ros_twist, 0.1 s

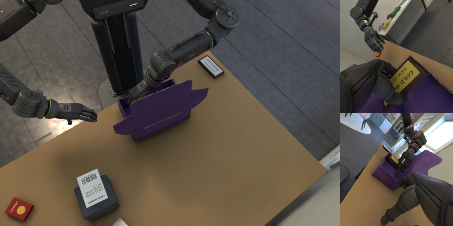R 434 -268 142, 13 16 -98, 12 98 17, 81, tips 13 -9 104, 18 87 105, 3 87 105, -11 88 102, -23 87 86. L 434 -40 123, 9 1 -100, -5 100 0, 53, tips 12 -8 105, 18 -73 105, 3 -73 105, -10 -73 102, -23 -71 92. Base. Camera 970 -151 1038, -43 19 -88, 38 92 1

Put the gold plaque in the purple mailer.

right_twist: {linear: {x: 0.001, y: -0.003, z: -0.002}, angular: {x: 0.00, y: 0.00, z: 0.00}}
right_gripper: {position: 0.081}
right_thumb: {thumb_x: 0.000, thumb_y: 0.000, thumb_z: 0.000}
right_index: {index_x: 0.000, index_y: 0.000, index_z: 0.000}
right_middle: {middle_x: 0.000, middle_y: 0.000, middle_z: 0.000}
right_ring: {ring_x: 0.000, ring_y: 0.000, ring_z: 0.000}
right_little: {little_x: 0.000, little_y: 0.000, little_z: 0.000}
left_twist: {linear: {x: 0.036, y: 0.001, z: -0.109}, angular: {x: 0.00, y: 0.00, z: 0.00}}
left_gripper: {position: 0.038}
left_thumb: {thumb_x: 0.000, thumb_y: 0.011, thumb_z: 0.000}
left_index: {index_x: 0.002, index_y: -0.017, index_z: 0.006}
left_middle: {middle_x: 0.000, middle_y: 0.000, middle_z: 0.000}
left_ring: {ring_x: 0.000, ring_y: 0.000, ring_z: 0.000}
left_little: {little_x: 0.000, little_y: 0.000, little_z: 0.000}
cmd_vel: {linear: {x: 0.000, y: 0.000}, angular: {z: 0.00}}
